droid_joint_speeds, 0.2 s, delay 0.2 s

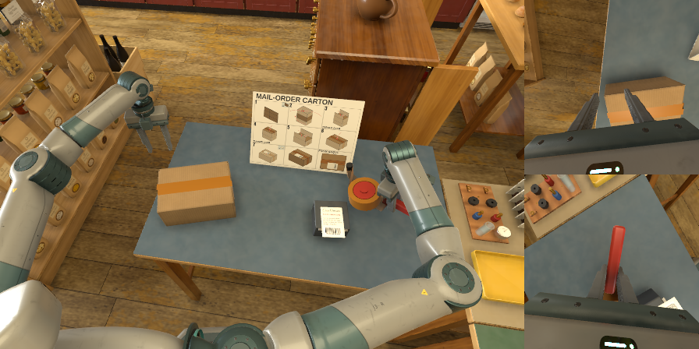R joints 79 78 -79 82 73 -95 142, 517 -732 140, -7 -26 -96, -67 73 -15, 22. L joints 91 7 -82 47 88 -100 -134, 762 69 198, -9 -1 -100, 10 -99 0, 60. Torso joints 749. Base. Camera 54 -287 1029, 57 -1 -82, -4 -100 -2

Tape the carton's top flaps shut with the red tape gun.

[0.08, -0.26, -0.04, 0.47, -0.30, -0.24, -0.61, 0.91, 0.00, 0.00, 0.00, 0.00, 0.00, 0.00, 0.00, 0.53, 0.000, 0.000, 0.000, 0.00]
